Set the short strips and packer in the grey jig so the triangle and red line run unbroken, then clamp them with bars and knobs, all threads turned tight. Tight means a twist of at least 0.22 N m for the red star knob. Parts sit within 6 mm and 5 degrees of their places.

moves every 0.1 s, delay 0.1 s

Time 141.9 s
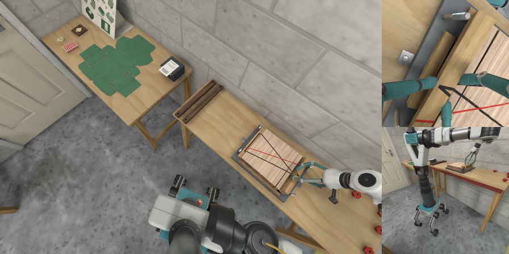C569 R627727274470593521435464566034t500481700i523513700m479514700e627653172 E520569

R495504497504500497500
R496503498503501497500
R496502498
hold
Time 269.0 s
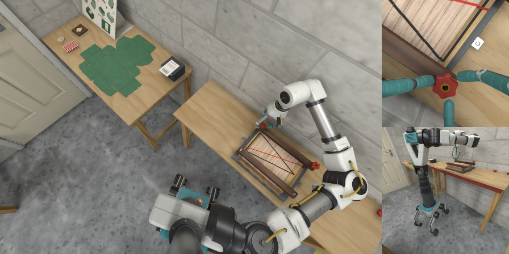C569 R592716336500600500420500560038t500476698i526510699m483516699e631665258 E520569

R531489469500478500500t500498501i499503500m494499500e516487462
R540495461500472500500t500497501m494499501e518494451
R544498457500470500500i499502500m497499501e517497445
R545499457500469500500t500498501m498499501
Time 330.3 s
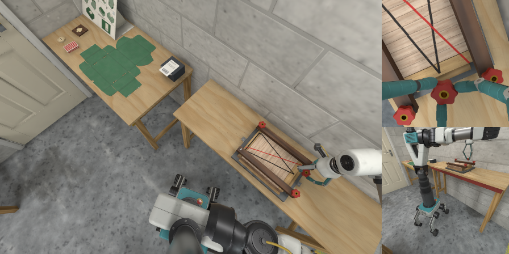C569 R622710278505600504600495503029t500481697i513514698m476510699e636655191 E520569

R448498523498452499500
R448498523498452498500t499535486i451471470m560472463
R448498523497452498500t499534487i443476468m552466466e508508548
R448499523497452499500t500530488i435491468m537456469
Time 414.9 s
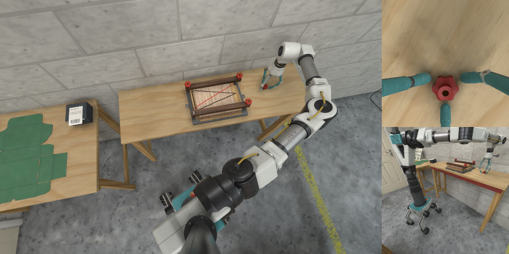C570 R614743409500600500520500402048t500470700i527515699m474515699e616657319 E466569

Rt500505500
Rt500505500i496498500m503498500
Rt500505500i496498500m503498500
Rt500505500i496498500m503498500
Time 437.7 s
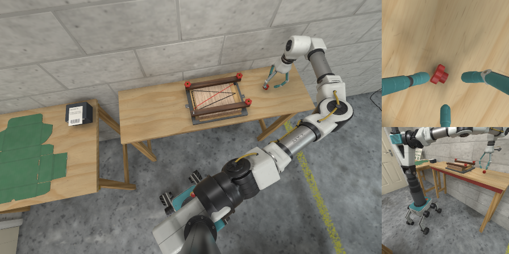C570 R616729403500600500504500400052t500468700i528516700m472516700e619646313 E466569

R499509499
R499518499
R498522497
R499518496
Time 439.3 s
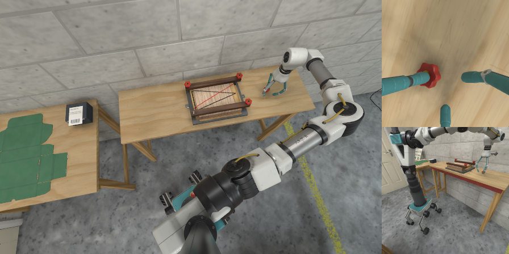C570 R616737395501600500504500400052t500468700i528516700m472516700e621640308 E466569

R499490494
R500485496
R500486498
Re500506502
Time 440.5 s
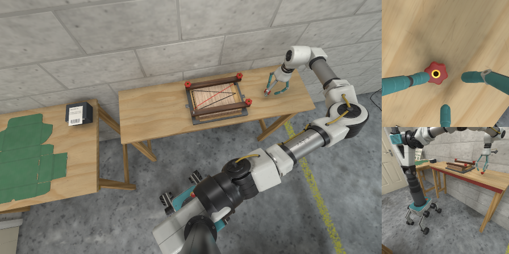C570 R616733393500600500521500402052t500468700i528516700m472516700e622638305 E466569

R500498501500478500500
R500498500500478500500
R500499501500478500500
R499499501500478500500
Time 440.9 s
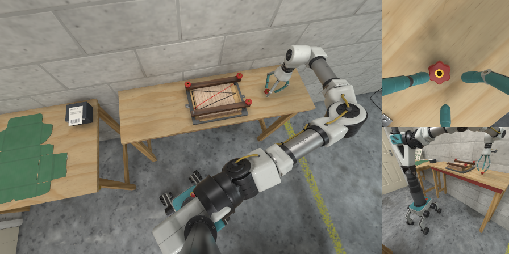C570 R616733394500600500547500412052t500468700i528516700m472516700e622639306 E466569

R499499501500478500500
R499498500500478500500
R499498500500478500500
R500498500501478500500
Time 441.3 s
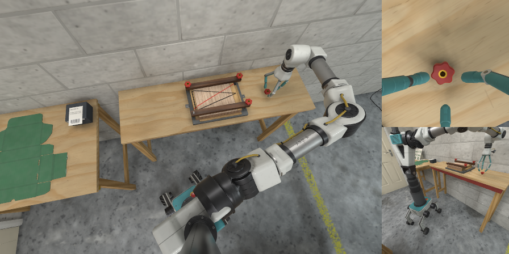C570 R616733395500600500571500430052t500468700i528516700m472516700e622640307 E466569

R500498501501478500500
R500498501500478500500
R499498501500478500500
R499499501500478500500
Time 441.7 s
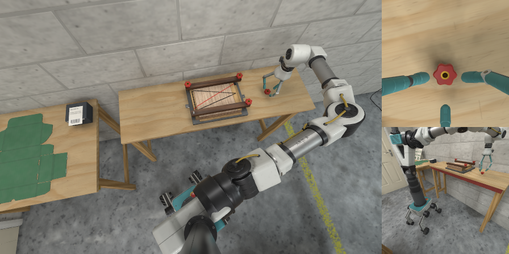C570 R616733396500600500587500451052t500468700i528516700m472516700e622641307 E466569

R499498501500478500500
R500498500500478500500e499510505
R499498501500478500500
R499499501500478500500
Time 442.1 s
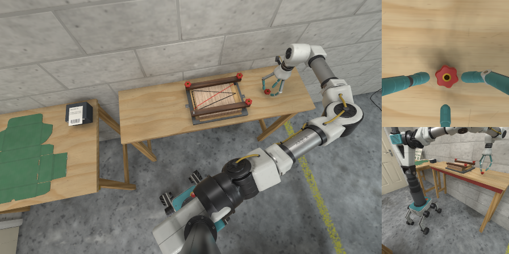C570 R616733396500600500597500477052t500468700i528516700m472516700e622642307 E466569

R499499500500478500500
R500498500500478500500
R500498501500478500500
R500498501500478500500
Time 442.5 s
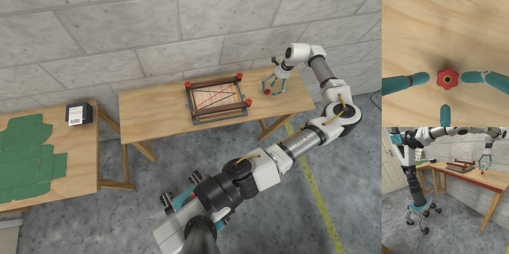C570 R616733397500600500600500500052t500468700i528516700m472516700e622643308 E466569

R499499501500478500500
R499498500501478500500
R499499500501478500500
R500502500500482500500
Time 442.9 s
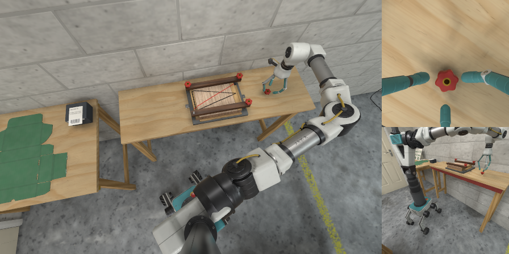C570 R616733398500600500596500527052t500468700i528516700m472516700e622644309 E466569

R500506500500486500500
R500506500500492500500
hold
hold
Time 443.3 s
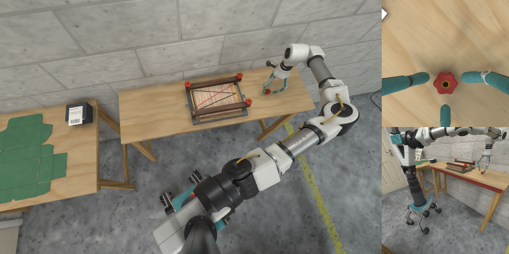C570 R616735398500600500591500543052t500468700i528516700m472516700e621645309 E466569

hold
R500504498
R500509498
R500513498
R499512499
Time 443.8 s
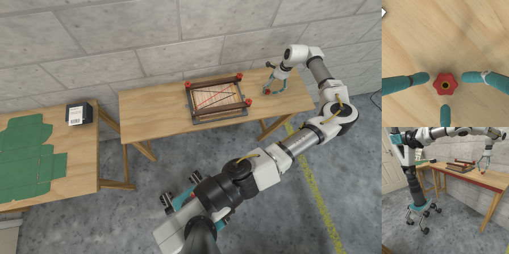C570 R616738398500600500591500542052t500468700i528516700m472516700e621645310 E466569

R499508498
hold
R500499498
hold
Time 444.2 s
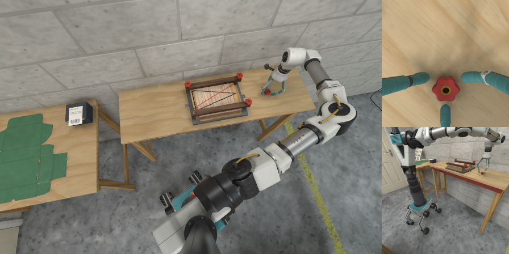C570 R616741398500600500591500542052t500468700i528516700m472516700e621646310 E466569

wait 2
Rt500503500i497498500m503498500
Rt500505500i495497500m505497500
Rt500505500
Rt500505500i495497500m505497500
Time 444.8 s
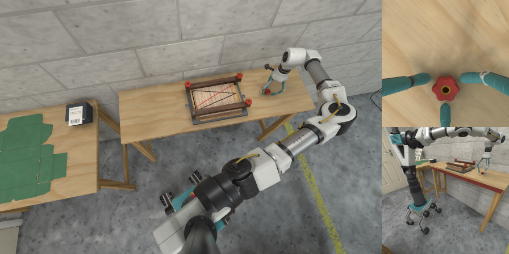C570 R616741398500600500591500542043t500472700i524514700m476514700e621646310 E466569

Rt500505500i495497500m505497500
Rt500505500i495497500m505497500
Rt500501500i499499500m501500500
Rt500516494i480488492m520488492
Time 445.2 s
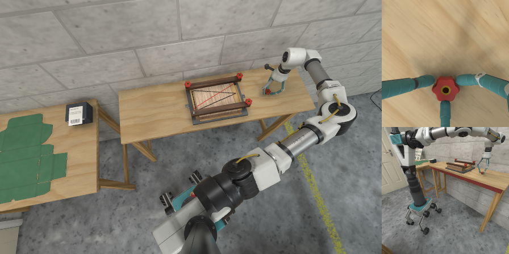C570 R616740398500600500591500542035t500476700i521512700m480512700e621646310 E466569

Rt500532487i460477480m540477480
Rt500544480i446469467m553469467
Rt500541481i447468467m553470468
Rt500539483i448466467
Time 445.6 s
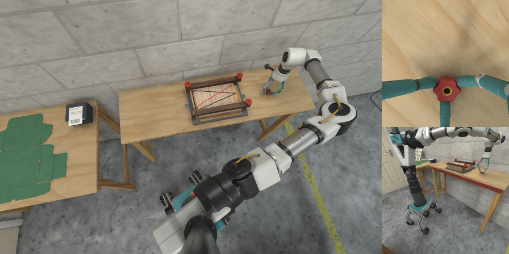C570 R616741398500600500591500542030t500480697i518513699m481510699e621646310 E466569

Rt500535485i452466470m552474471
Rt500527490i460471478m543479479
Rt500526491i462472480m541481481
hold
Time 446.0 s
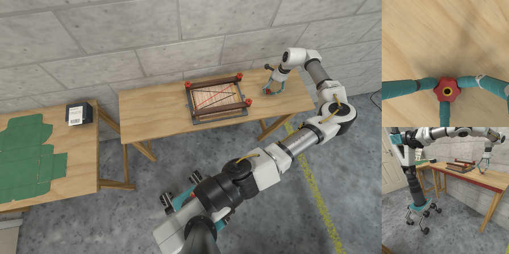C570 R616741398500600500591500542029t500481697i518513699m481510699e621646310 E466569

R499496499
R499485499
R499471499
R500457498
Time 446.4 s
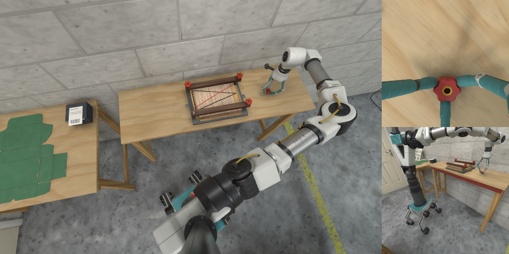C570 R616739398500600500591500542030t500480697i519512699m481511699e621645310 E466569

R499449498e501498498
R498445498500499500500i460474479m541481481
R494446496500497500500
R481455491500490500500
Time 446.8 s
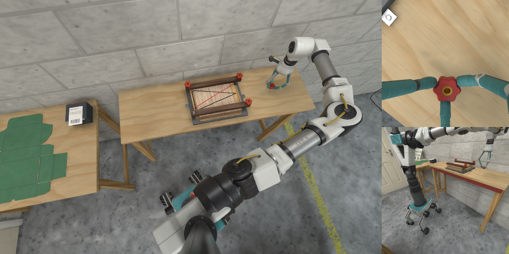C570 R616724398500600500590500543030t500480697i519512699m482511699e622643308 E466569

R464466485500481500500
R449480480500473500500
R442490477500469500500t500526491m541482480
R438496475500468501500e501503500
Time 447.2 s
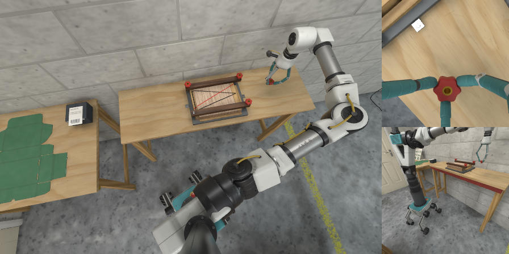C570 R606711395500600501581500559030t500480697i519512699m482511699e622640305 E466569

R437499475500467501500
R437499475500467501500
R437499476500467501500i458475478m540481481
R437499476500467501500t500527490i456475477m541480480
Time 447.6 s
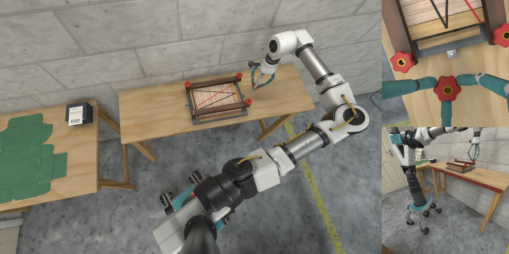C570 R581711386500600501546499589030t500480697i521511699m483512698e623641306 E466569

R437498475500467501500t500528490i455475476
R437499475500467501500t500529490i454474476m543479479
R438498475501467501500i453473475m544478478
R438499475501467501500t500530489i452473474m545478477
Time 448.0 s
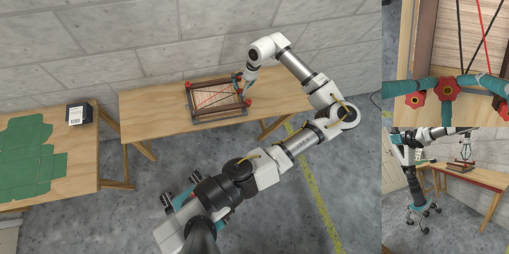C570 R559711378499600501508499600030t500480698i520512699m483512698e620647313 E466569

R437498475501467501500t500531488i451473472m545477476
R437499476501467501500
R437499476500467501500
R438499476501467501500
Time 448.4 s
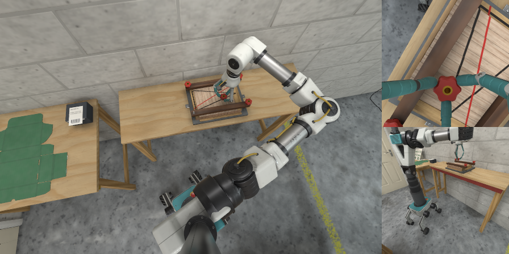C570 R540711370498600502472497596030t500480697i520512699m483511698e614655322 E466569

R438498475501467500500e459534538
R439498475501467500500e456528536
R442498476501469500500m546478475e457517532
R452499481501475500500e466506524
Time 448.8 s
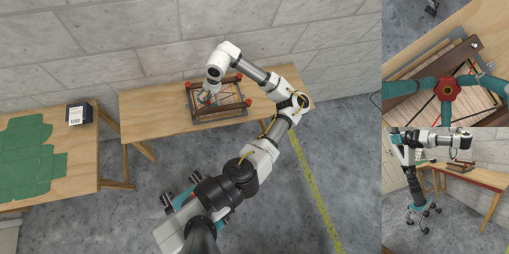C570 R516711361497600502433496574030t500480697i520512699m483511698e595670339 E466569

R465498485501482500500e477498516
R480498491501489501500e490496507
R491499495500495501500
R498499498
